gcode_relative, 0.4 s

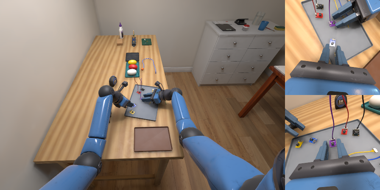R 738 -145 22, 44 76 -47, 86 -50 0, 30. L 676 -38 56, 31 -49 -82, -85 -53 0, 22. Camera 110 -15 707, 69 -13 -72, -18 -98 0

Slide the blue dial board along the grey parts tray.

T1 G91 G1 X-6.2 Y-10.5 Z11.6
